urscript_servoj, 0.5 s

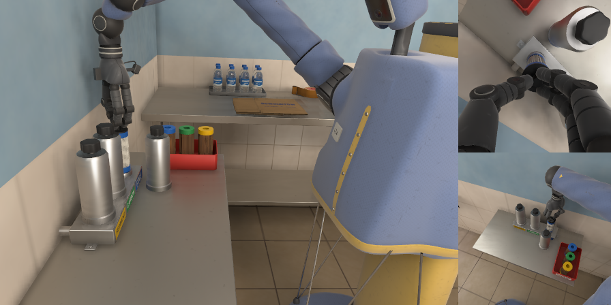R joints 137 25 -129 100 -67 38 32, 773 -156 204, 0 0 -100, -59 81 0, 4, tips 0 -14 176, 15 12 178, -15 14 178. Torso joints 464. Base. Camera 583 807 511, -13 -91 -39, -99 12 5
servoj([2.3853, 0.4349, -2.2557, 1.7395, -1.1735, 0.6629, 0.5568])
rq_move(248)
set_thumb([0.000, -0.014, 0.176])
set_index([0.015, 0.012, 0.178])
set_middle([-0.015, 0.014, 0.178])
set_torso([0.464])
set_base([0.000, 0.000, 0.0000])

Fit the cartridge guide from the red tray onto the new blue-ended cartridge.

servoj([2.3867, 0.4347, -2.2552, 1.7393, -1.1753, 0.6642, 0.5559])
rq_move(232)
set_thumb([0.000, -0.020, 0.177])
set_index([0.015, 0.018, 0.178])
set_middle([-0.015, 0.020, 0.178])
set_base([0.000, 0.000, -0.0003])
